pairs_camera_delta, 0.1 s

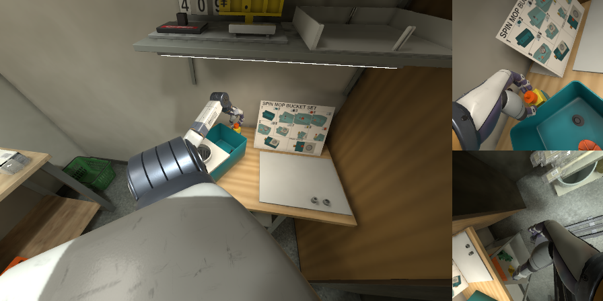R 378 540 244, -11 -43 90, 39 81 43, 96, tips 15 -12 123, 21 106 124, 4 106 125, -13 107 122, -28 104 102. L 59 -153 896, 0 66 75, -77 47 -42, 37, tips 15 -21 125, 24 -73 126, 6 -73 125, -10 -40 65, -21 -39 58. Base. Head 62 49. Camera 752, 0 -66 -76

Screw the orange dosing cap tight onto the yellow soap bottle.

R: position x=+0 y=+0 z=+0 | L: position x=+2 y=+0 z=+0 rotation rx=+0.0 ry=-18.1 rz=-20.8 grip=-1 thumb thumb_x=+0 thumb_y=+0 thumb_z=+0 index index_x=+0 index_y=+0 index_z=+0 middle middle_x=+0 middle_y=+0 middle_z=+0 ring ring_x=+0 ring_y=+0 ring_z=+1 little little_x=+0 little_y=+0 little_z=+1 | base forward=+0 left=+0 turn_left=+0.0 | head pan=-0.1 tilt=+0.0
